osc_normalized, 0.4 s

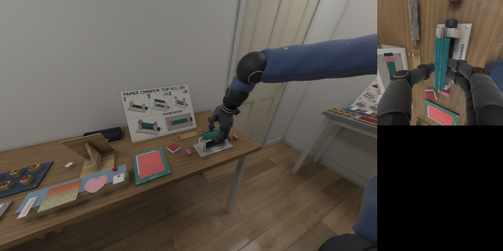R 626 -296 97, 39 6 -92, -91 -13 -40, 23, tips 0 -22 176, 15 23 177, -15 23 177. Base. Head -15 31. Camera 141 -30 473, 83 -22 -52, -26 -96 0

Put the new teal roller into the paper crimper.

[0.020, -0.002, -0.141, 0.002, 0.001, -0.014, 0.90, 0.000, 0.000, 0.000, 0.000, 0.000, 0.000, 0.000, 0.000, 0.000, 0.000, 0.000, 0.000, 0.000, 0.000]
